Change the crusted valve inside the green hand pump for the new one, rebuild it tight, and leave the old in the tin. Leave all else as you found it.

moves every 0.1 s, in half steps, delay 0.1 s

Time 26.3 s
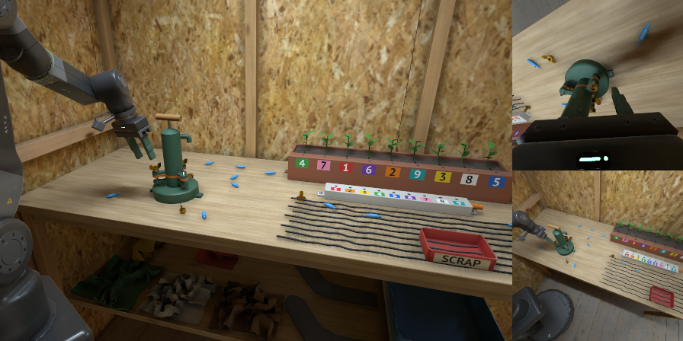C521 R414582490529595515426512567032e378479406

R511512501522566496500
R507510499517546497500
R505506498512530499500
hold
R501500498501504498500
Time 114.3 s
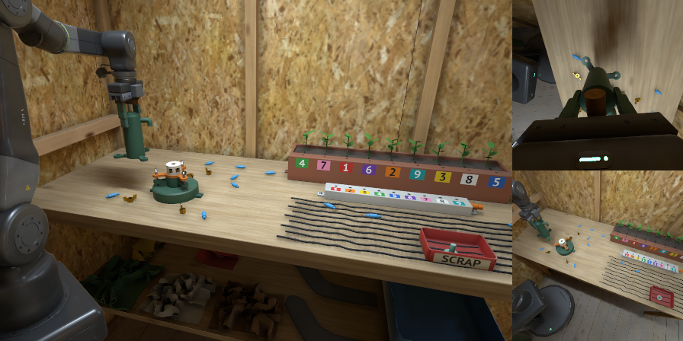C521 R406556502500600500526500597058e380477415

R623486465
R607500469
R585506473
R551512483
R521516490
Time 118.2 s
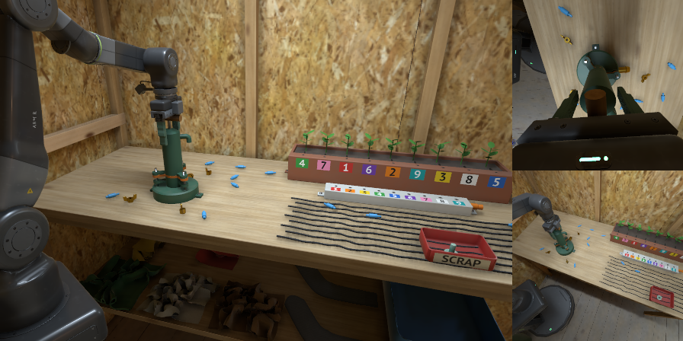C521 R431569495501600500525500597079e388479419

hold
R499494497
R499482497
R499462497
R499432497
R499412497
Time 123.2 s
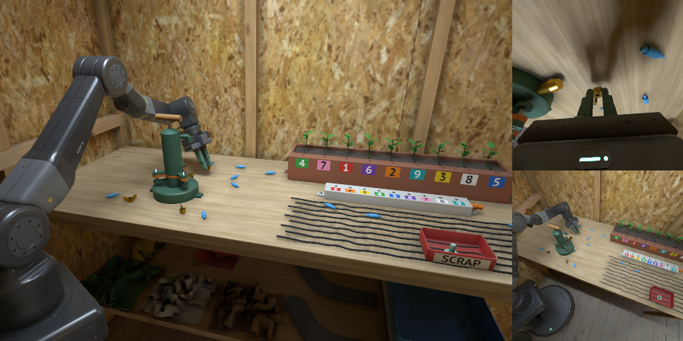C521 R450603531534591477556500583016e395512465

R443420409500552500500
R446436415500550500500
R454454427500542500500
R470480449497528501500
R482498469497516501500
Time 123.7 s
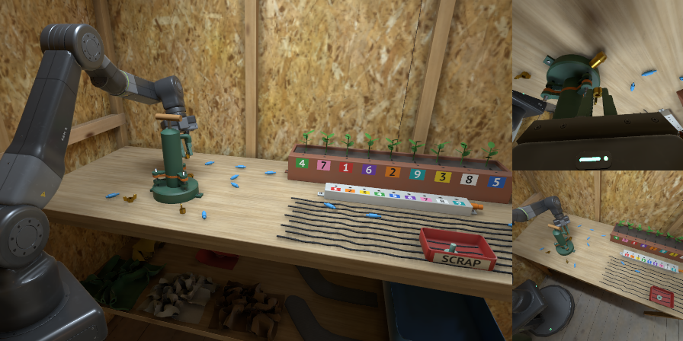C521 R437587510522591466585499553016e391497452

R491504487500508500500
R496500494
hold
hold
R501500498
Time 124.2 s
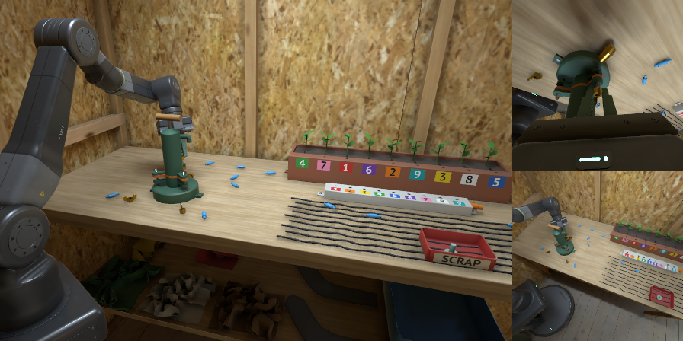C521 R436587508520591465587499549016e391497451

R500502500498500499500
R500506500496500498500
R497506501
hold
hold
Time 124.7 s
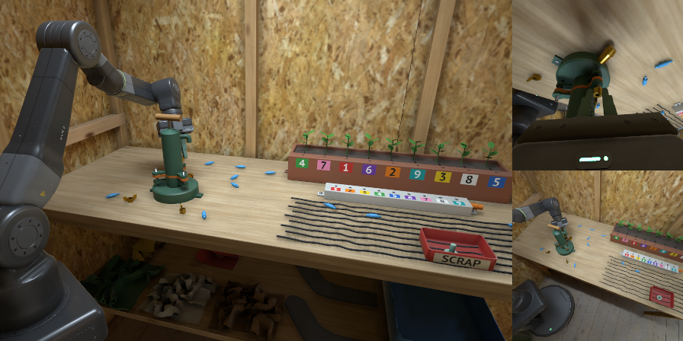C521 R435589509521590463587500549016e390498453

R498500495
R501500494
hold
R502500496
R504500497
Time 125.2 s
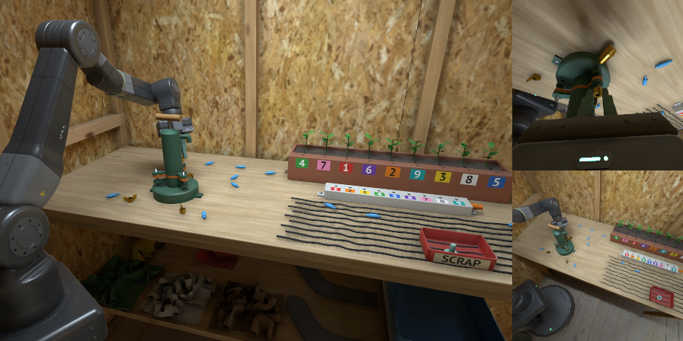C521 R435589508521591463587499549016e391498452

R503500499
R500500500
R498500499
R497502496
R500506496
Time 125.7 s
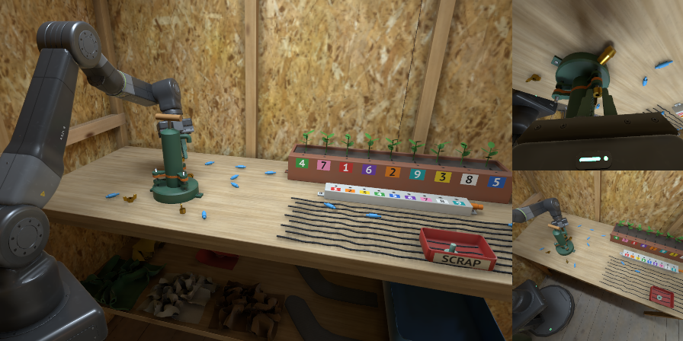C521 R435589509521591463587500549016e391498453

R500506496
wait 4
R499498497500500500512
hold
hold
hold
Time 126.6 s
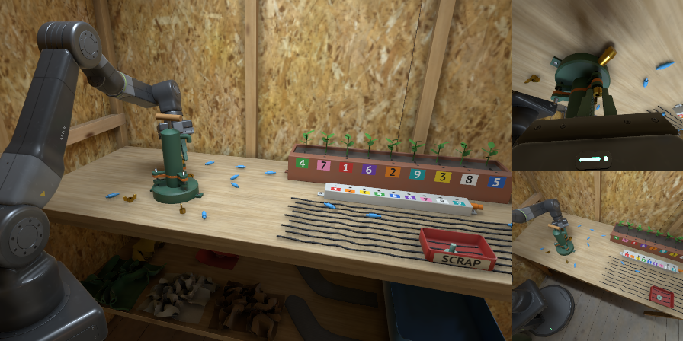C521 R436590508521591463587500549016e391498453

hold
hold
R500492500
R496478504
R496468518502492505540
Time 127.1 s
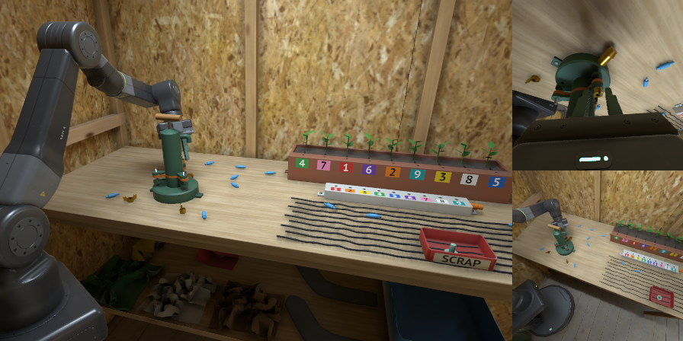C521 R435589509521591463587500549028e390498453

R504468533504476513540
R516480548510456525540
R529496559514436538540
R534506562516428544540
R532510556516430539540
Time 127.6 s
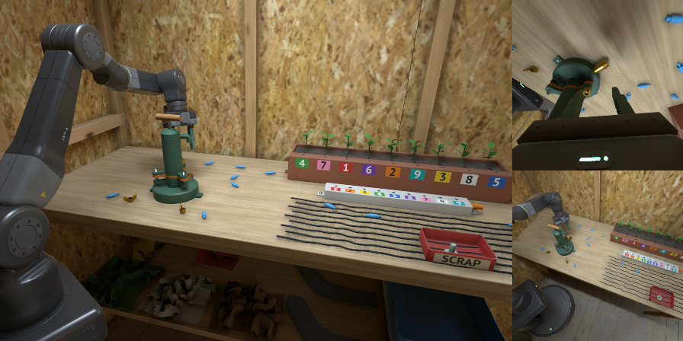C521 R439585521511597477561512578075e396502456

R523508543513444531528
R515504528510462521500
R509502513505480512500
hold
hold
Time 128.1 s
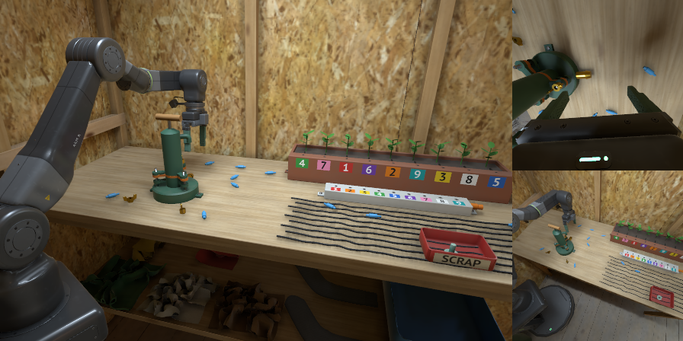C521 R444587530497599486525514596110e402507459

hold
R506508474
R511520452
R508524457
R500524473
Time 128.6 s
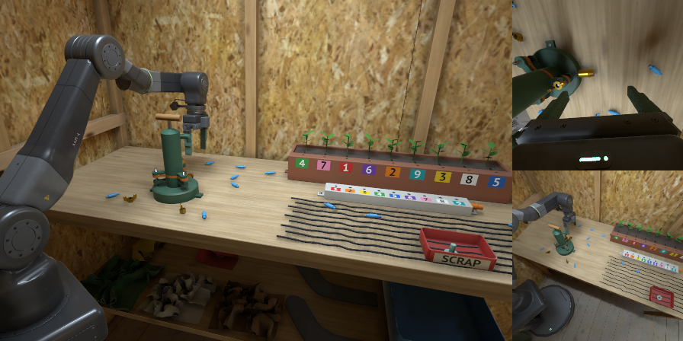C521 R445590524497599487526514596110e402504456

R488518474
R479506467
R468498475
R460498491
R458500508
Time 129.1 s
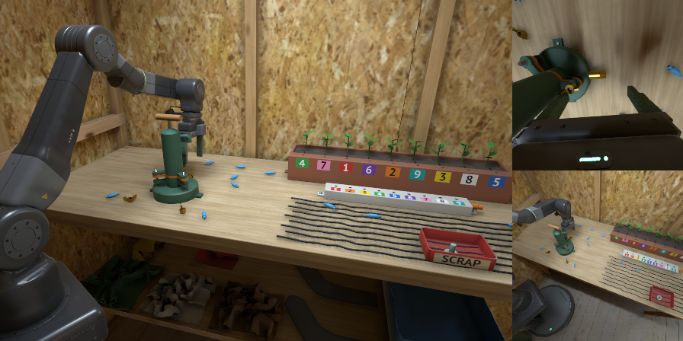C521 R439593518497599487525514596110e399499452

R462500519
R478500531
R498498539
R520500532
R535500520502500501500
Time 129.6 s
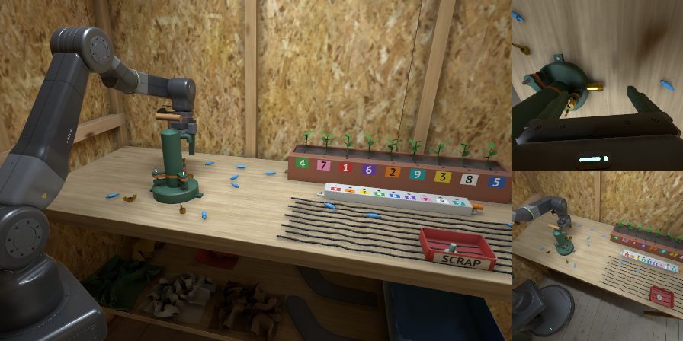C521 R436593526497599486526514596110e398503457

R542498501
R542498488
R532498471
R518498460
R497498456
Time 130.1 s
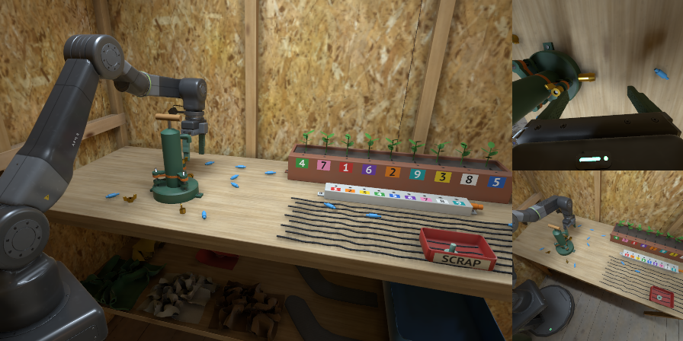C521 R444593524496599487526513596109e402503455

R479498462
R465498480
R461498498
R460498513
R463498524
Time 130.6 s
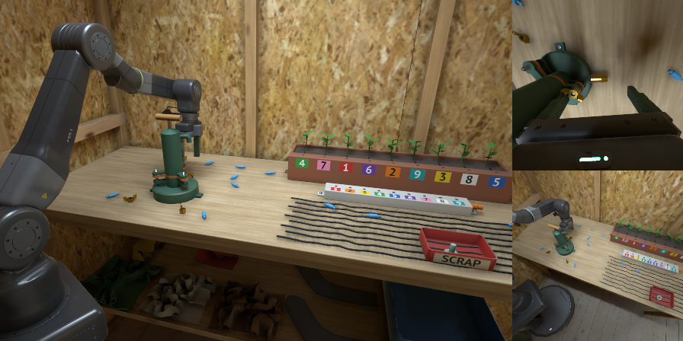C521 R438593519497599487525513596110e397499452

R483500534
R506500541
R526500529
R539500511
R543498495
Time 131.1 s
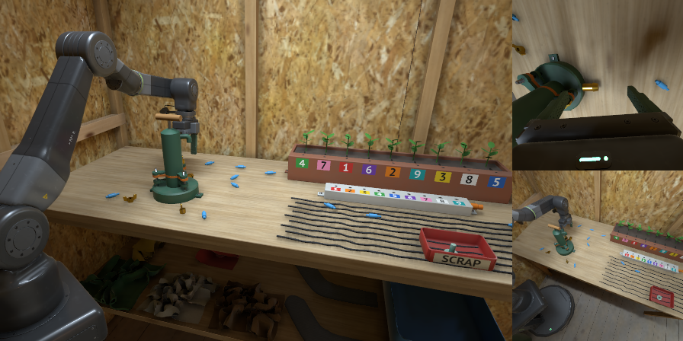C521 R437593527496599486526514596110e399505458

R540498482
R528498467
R510496458
R488496461
R471498468
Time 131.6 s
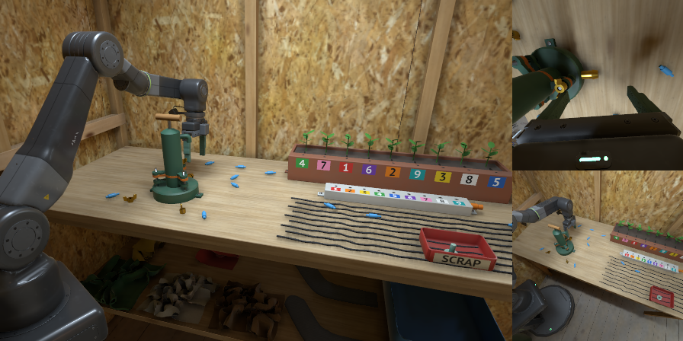C521 R444593521496599487526513596109e401501453

R461500485
R458498504
R463500520
R471500530
R493500537
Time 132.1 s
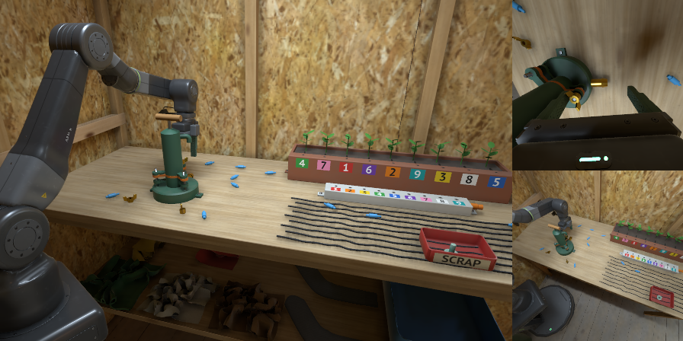C521 R435593521497599486525514596110e397500454

R513498540
R530500524
R538498504
R540498487
R538498477
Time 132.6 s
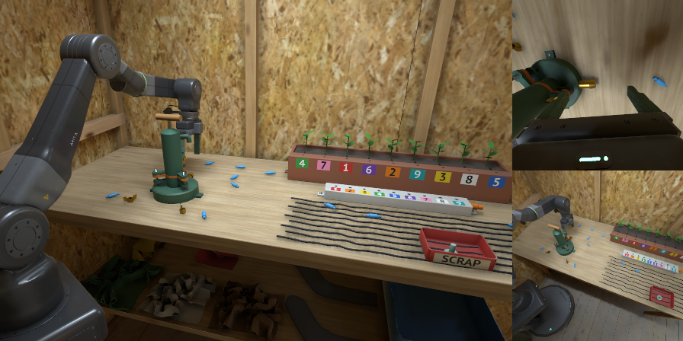C521 R440594527496599486526514596110e401505458

R522498464
R502498456
R481498462
R466498474
R456498494
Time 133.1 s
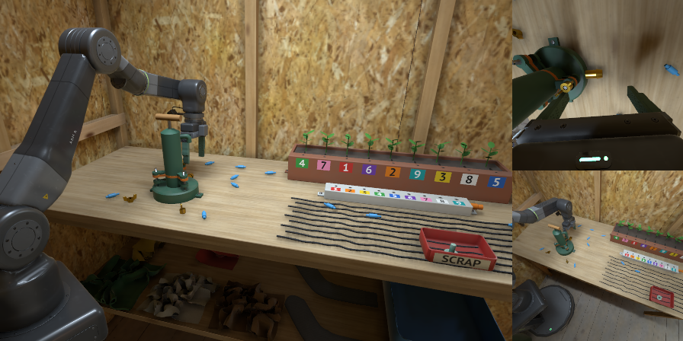C521 R442594519497599487526513596110e400500452

R458498508
R466500523
R481500533
R504500538
R522498536
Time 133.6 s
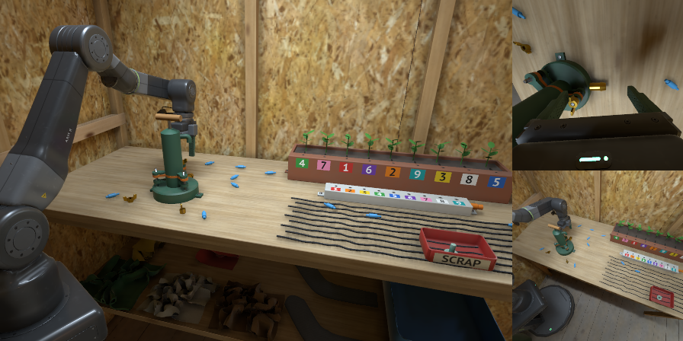C521 R434594524497599486525514596110e397502456

R534500517
R541498498
R538498481
R535498471
R515498461
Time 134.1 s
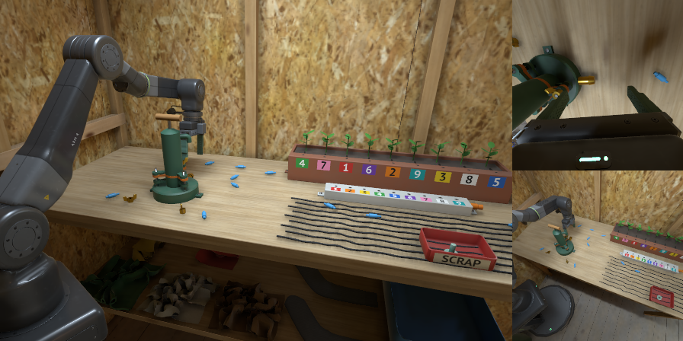C521 R443594525496599487526514596109e402505457

R496498453
R481496466
R479498480
R484498492
hold
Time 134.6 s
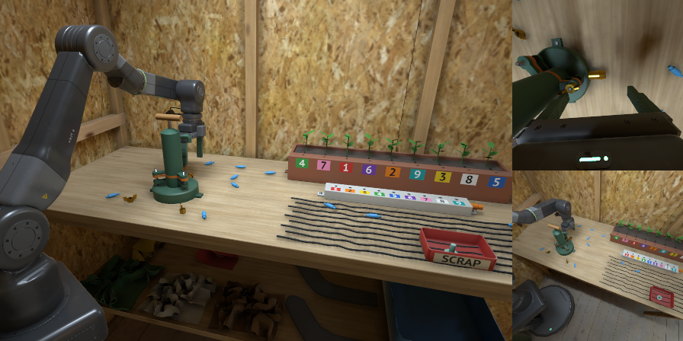C521 R442594518497599487525513596110e400500452

hold
R497484496
R497466496499502502460
R498456499500502500460
R489458504501498498460
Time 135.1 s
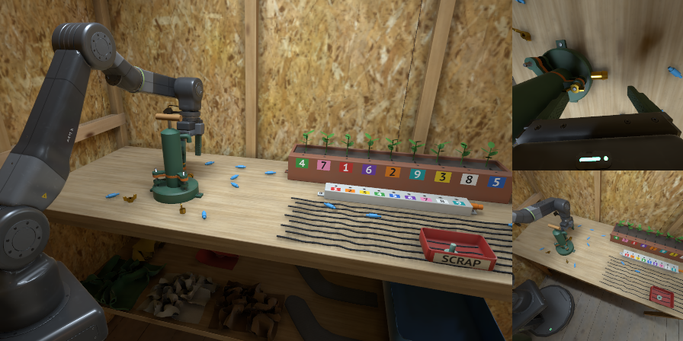C521 R441589518496599487526514596110e399498450

R432466515503490490500
R372474523504480482460
R353482503506476479462
R372490469506478479500
R395496438504480482500
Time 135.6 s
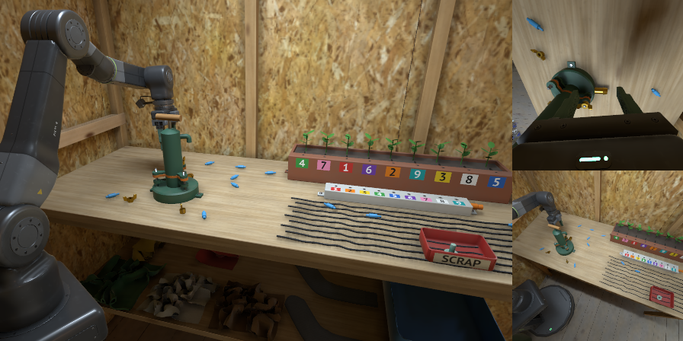C521 R416582520511599491513508599070e381489441

R408506420504480482500
R428526408506480483500
R446546402506480483500
R471564401504480482500
R491576406504480482500
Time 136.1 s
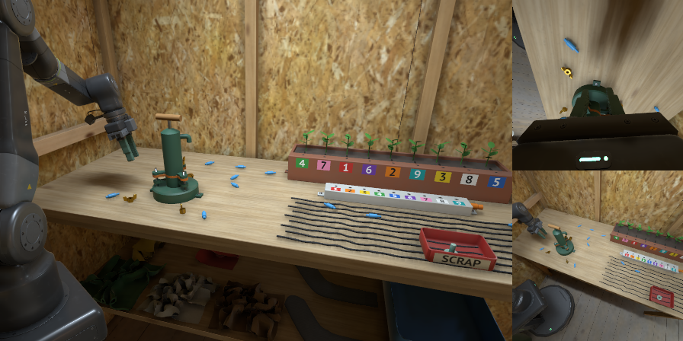C521 R396589497529596500495501600032e371480422

R504574421503484486500
R509562437503488490500
R510544458502492492500
R506526474
R504512488501498498500
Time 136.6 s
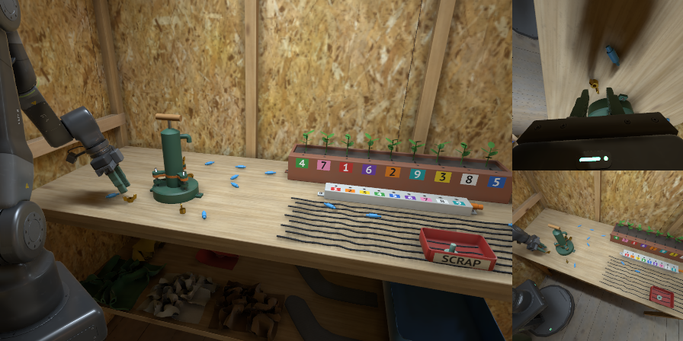C521 R397606481540592507483500599032e370479421

hold
hold
R501498498
R501502498
R504514500500504500500
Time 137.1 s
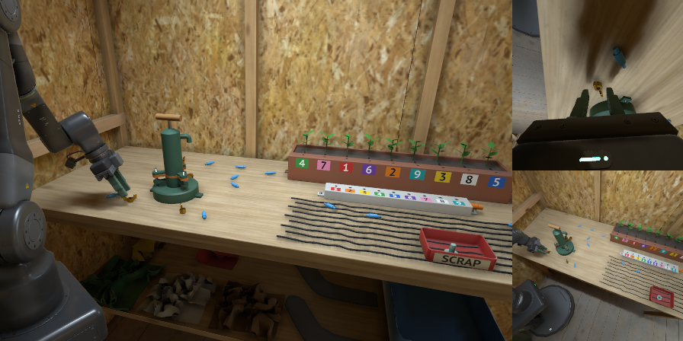C521 R397607480540591507483500598032e370480422

R510526503500508500500
R512526504
R511522501
hold
hold
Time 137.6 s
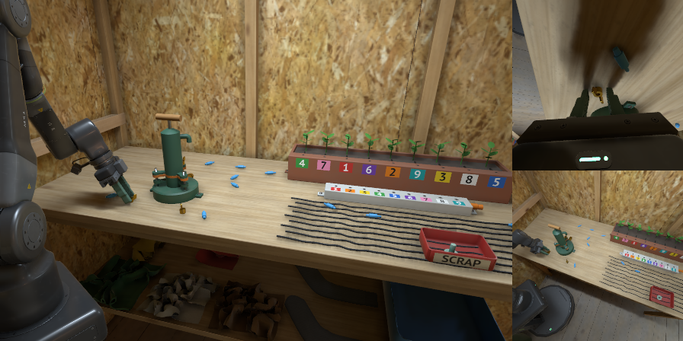C521 R399613480540591506486500599032e370482428

R501498498
R501500498500500500468
hold
hold
hold
hold
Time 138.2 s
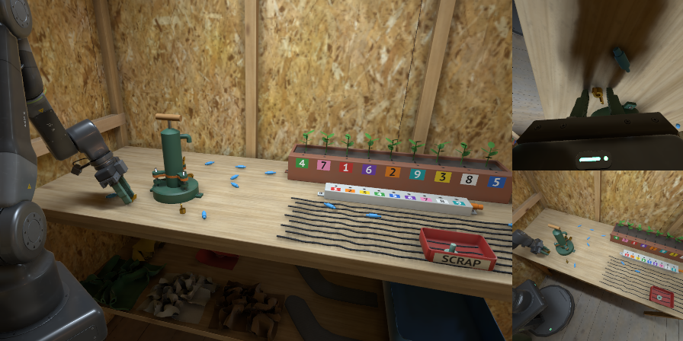C521 R399613480540591506486500599018e370482428

hold
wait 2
R501484498
R504464500
R521440511500494500500
R543424522500486500500
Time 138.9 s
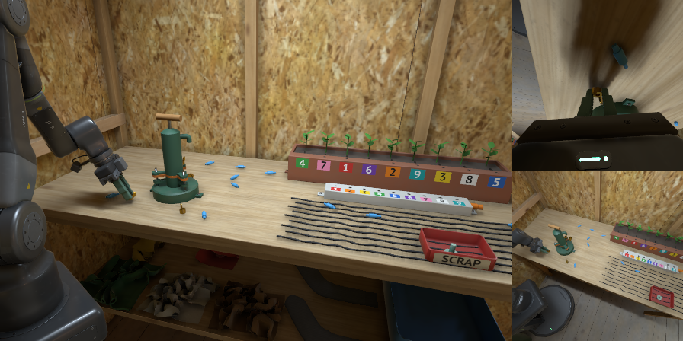C521 R400608481540591506485500599016e371480422

R558416531500482500500
R565418535500480500500
R560434532501482498500
R550454525501484498500
R532480516499490497500
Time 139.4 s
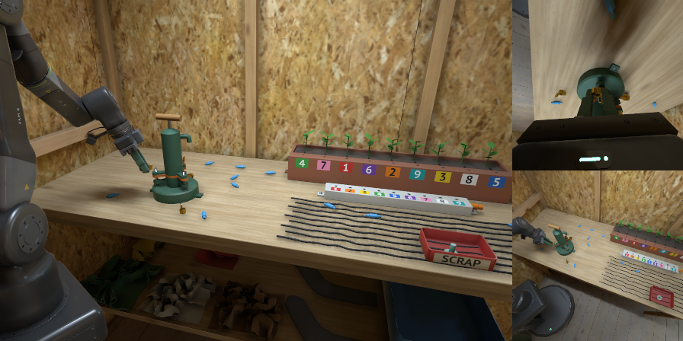C521 R415588489538592513469499595016e377477412

R518498509500494500500
R507504504
R503502499
hold
R500500500
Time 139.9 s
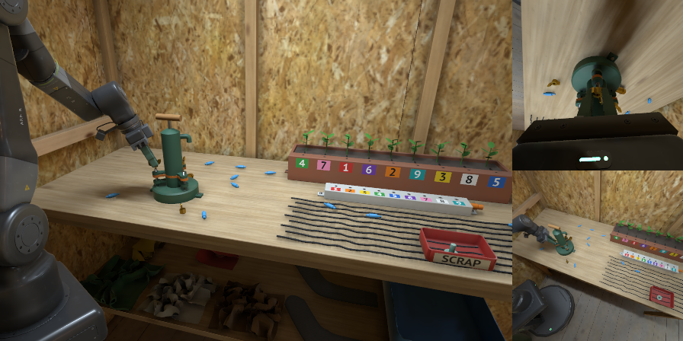C521 R418587491538592514465500594016e378477414

hold
R501502498499500497500
R501506498500500496500
R498506499
R499504497
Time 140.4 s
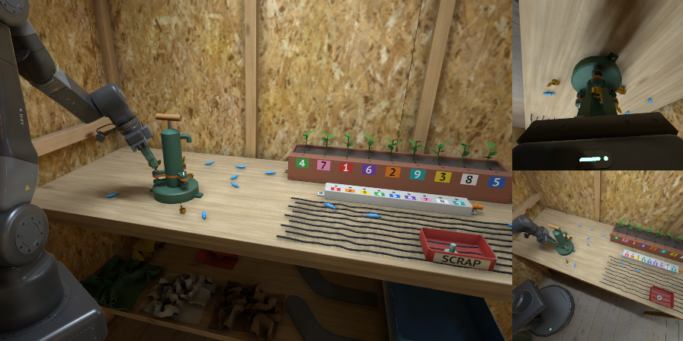C521 R418588492540591514465500594016e378477415

hold
R502500496
R504500497
R504500500
R502500501
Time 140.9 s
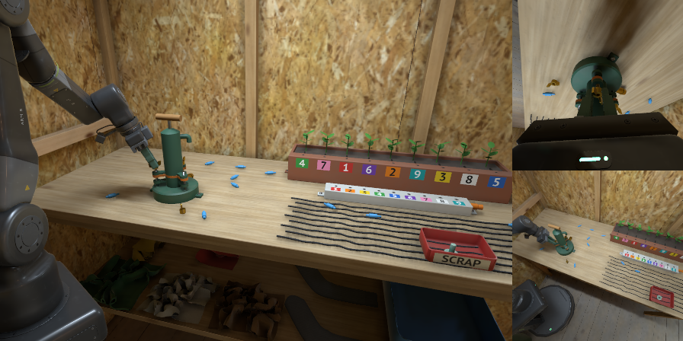C521 R419589492539591514465500594016e378477415

R499500502
R498500499
R497500496
R499502497
R501504498
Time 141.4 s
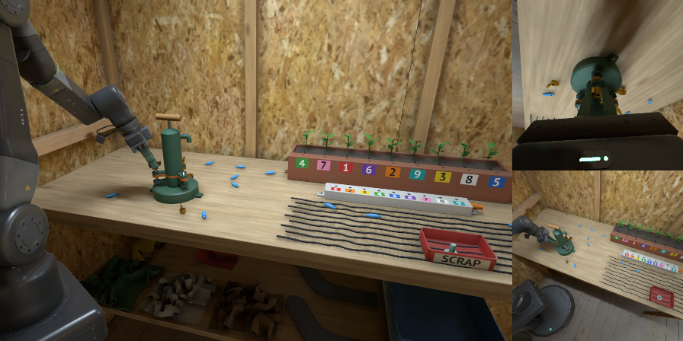C521 R418589492540591514465500594016e378477415

R501506498
R502506496
hold
hold
hold
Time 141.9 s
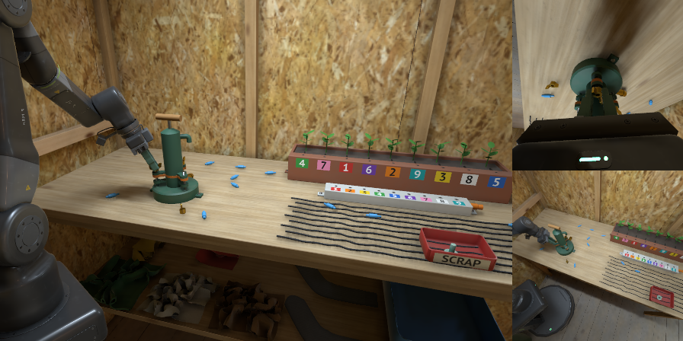C521 R419590492539591514466500594016e378478416

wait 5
R499498497500500500512
hold
hold
hold
hold
R495486497
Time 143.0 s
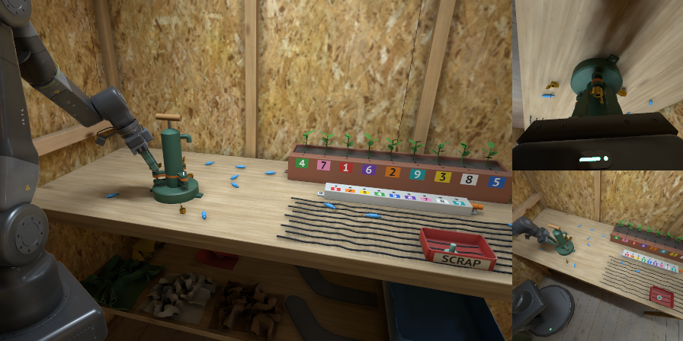C521 R418590492539591514466500594028e378477416

R489474495498498499540
R478466491495484502540
R468468493487466503540
R461480494480444504540
R458496495475426505522
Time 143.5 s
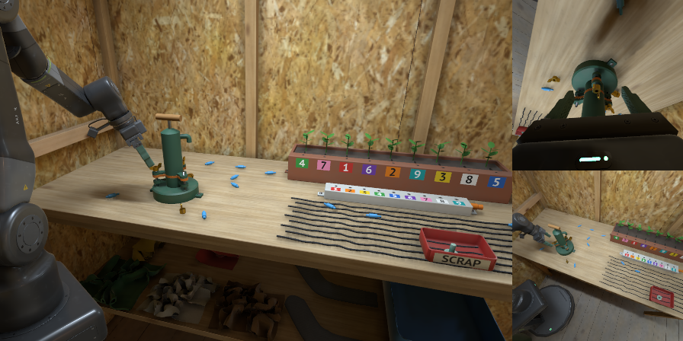C521 R410583490533593515438509578110e376476409

R458504495472416506500
R461508494470412505500
R459510493470412505500
R459510493470416505500
R465508494473424504500
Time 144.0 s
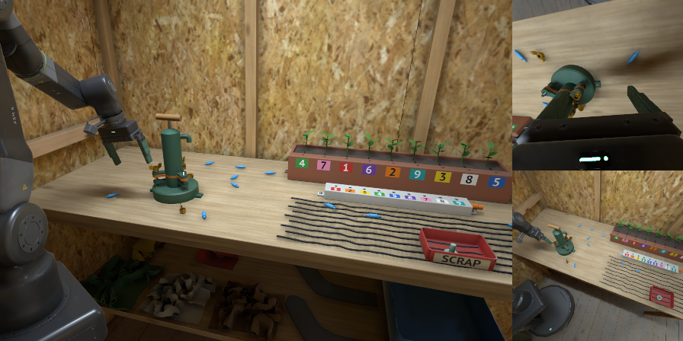C521 R400585489519598511403517514110e376475408

R471506495478434504500
R480502495485454504500
R487502494489472504500
R495500497495486502500
hold
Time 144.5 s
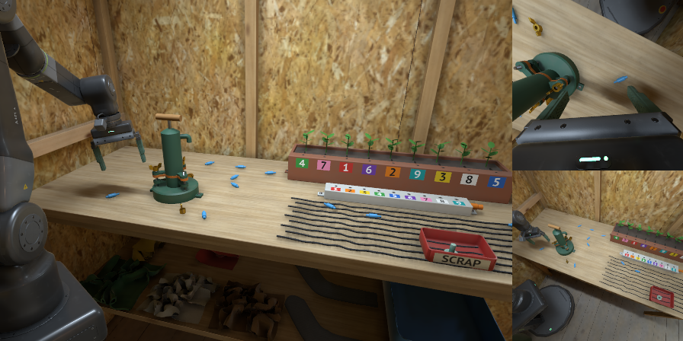C521 R395587488513599503404514474110e375476411

hold
hold
R519510516
R534522530
R530528524
R521526508
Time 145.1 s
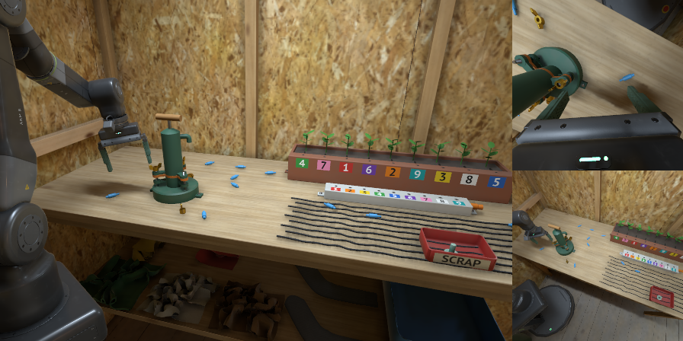C521 R400590493513599503404513474110e376478418

R527516500
R538506496
R535500484
R525500468
R514500458
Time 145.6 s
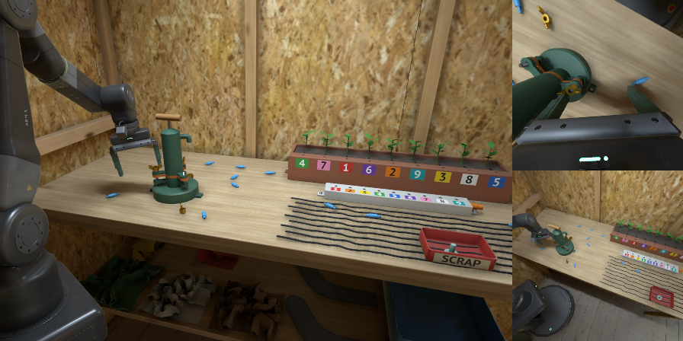C521 R408593490513599504404514474110e379478418

R505500455
R486498462
R469498473
R461500494
R462500512
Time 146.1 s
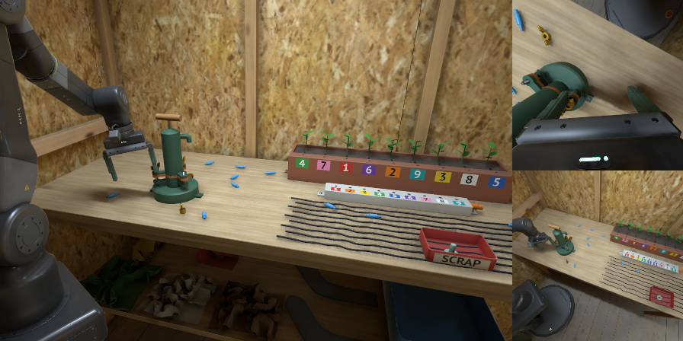C521 R404593483513599504404514474110e377476412

R472500529
R484500537
R501500538
R515498537
R531498522
